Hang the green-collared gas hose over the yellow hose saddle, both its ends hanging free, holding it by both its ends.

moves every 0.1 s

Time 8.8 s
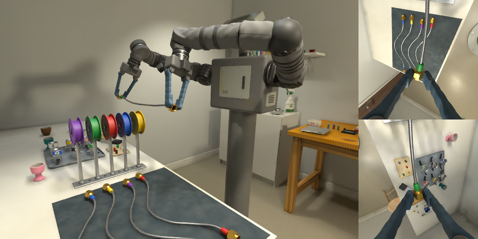C511 R423522515457590500425464445024e460469598 L496523420488590459572536558024e576469403

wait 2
R500504500 L501504500
R501508500 L501509500
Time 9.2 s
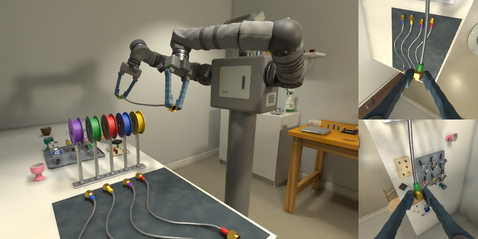C511 R423523515457590500425464445024e460469598 L496523420488590459573536558024e576469403

R502518501499500500500 L501518501
R502527502498500499500 L501527501501500501500
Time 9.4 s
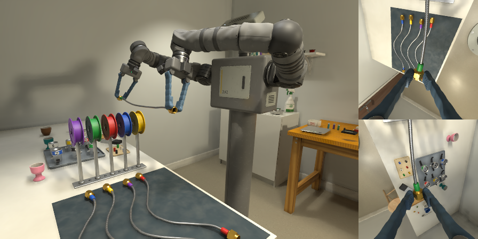C511 R424525515457590500425464445024e460470599 L497525420488590459573536558024e576470403

R502539501496500497500 L501539501504500503500e506523490
R501549500493500495500 L500549502507500506500
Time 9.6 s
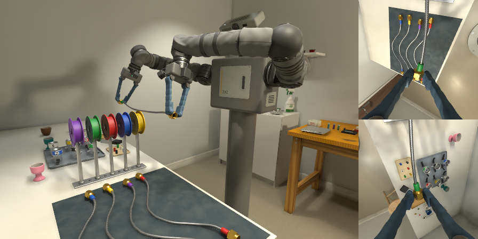C511 R424531516458591498424464446024e460473600 L497531420487591460572536559024e576474402

R503556497488500491500 L498556503512500509500
R505558495485500489500 L496558506515500512500
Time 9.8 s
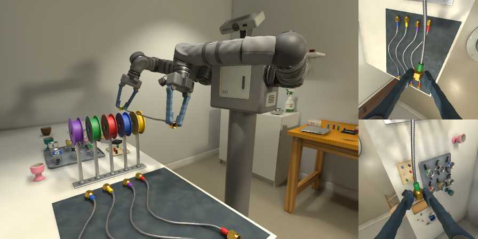C511 R424540515461592494423464448024e460479602 L497540420483592465571536561024e578481399

R508557490482500487500 L493558509517500513500
R509555486481500486500 L489555512518500514500
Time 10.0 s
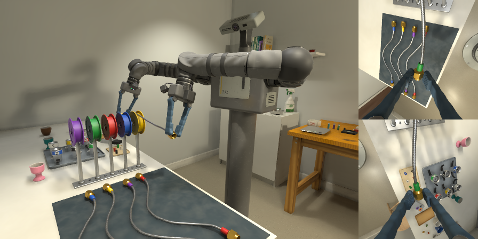C511 R425550514468594485420465451024e460484606 L496550422477594473568535564024e582491396

R511553482480500485500 L485552515519500515500
R511550478480500485500 L481550517520500515500
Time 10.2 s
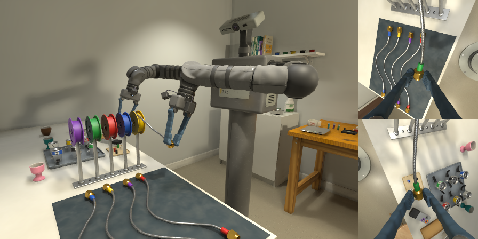C511 R427559511476594475417467455024e461489608 L493559424469594483565533568024e586501394

R513546474480500485500 L478546519520500516500e523567503
R514542471480500486500 L475543520519500516500e520565508
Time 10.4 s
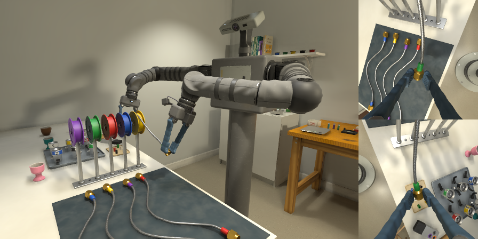C511 R429567507484592465414469458024e461493609 L490567427462592494562531572024e589512394

R516539468480500486500 L473539522519500516500
R517535466480500486500 L471536524519500516500
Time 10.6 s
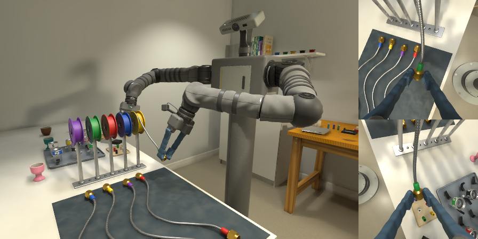C511 R431574502491589455412472461024e461496609 L486574431454589504560528575024e592522396

R518531464480500485500 L469532527519501516500
R519528463480500485500 L468528528519500516500
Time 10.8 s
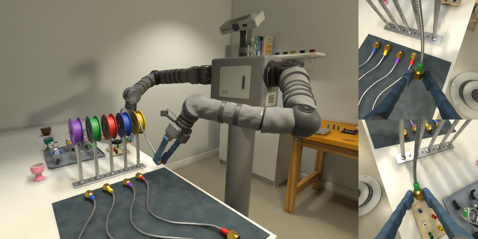C511 R434579496499584446410475464024e461499607 L481579435447583514558524578024e594531399

R520524462480500485500e496524486 L469523530519500516500
R521520462480500486500e497527486 L469520531519500515500
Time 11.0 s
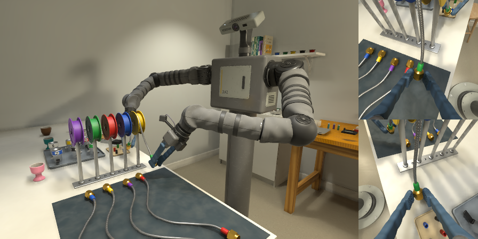C511 R438584490506577437408480467024e460503605 L475584440440577522556521580024e595539403

R521514464481501487500e499528487 L472515530517500514500
R520510469483501489500 L475511528516500513500
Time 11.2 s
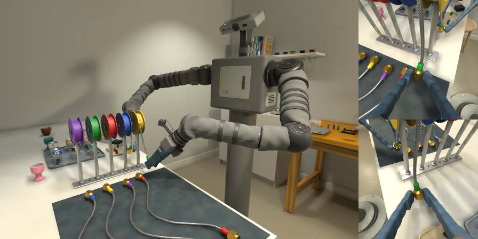C511 R441587484512569429406484469024e459508602 L471587445434569530555516582024e595546407

R515506477487501491500 L482506521512500510500
R510504484491500494500 L488504514508499507500
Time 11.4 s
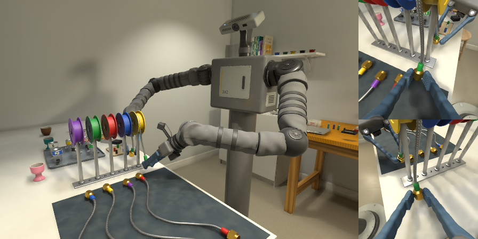C511 R444588479515562423405486471024e460512601 L467588449430562535554513583024e595550411

L493501507504499504500
R503500496
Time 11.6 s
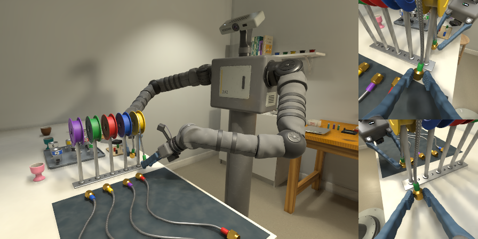C511 R445588477517559421405488471024e460515601 L466588451428559537553512584024e595552413

R501500499
hold
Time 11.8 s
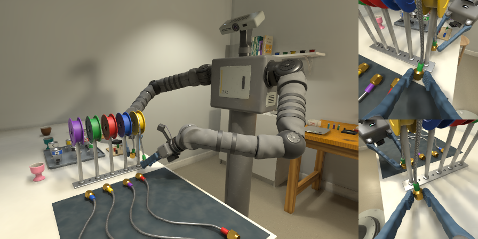C511 R446588477517558421405488471024e460515601 L465588451427558537552512584024e595553413

L500500500
hold
R500500500500500499540 L500500500500501500540
R500500500500500499540 L500500500500500500540
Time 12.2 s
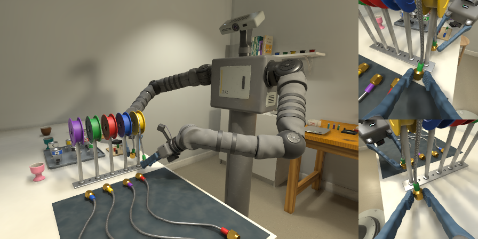C511 R446588477517558421405488471024e460515601 L465588451427558537553512584024e595553413

R500500500500500500540 L500500500500500500540
R500500500500500500540 L500500500500500500540
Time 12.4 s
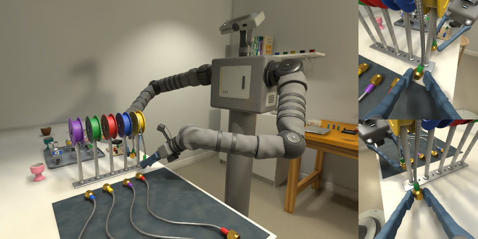C511 R446588477517558420405488471024e460515601 L465588451427558537552512584035e595553413

R500500500500500500540 L500500500500500500540
R500500500500500500540 L500500500500500500519
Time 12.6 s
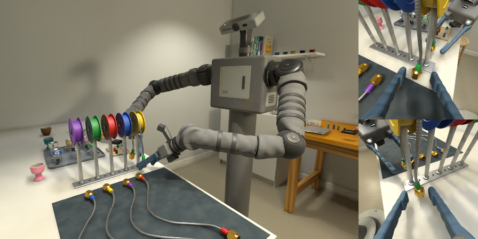C511 R446588477517558420405488471063e460515601 L465588451427558537553512584066e595553413

hold
hold
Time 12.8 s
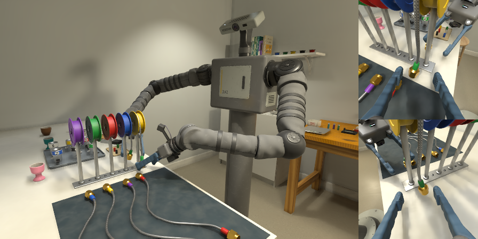C511 R446588477517558420405488471080e460515601 L465588451427558537553512584080e595553413

hold
hold
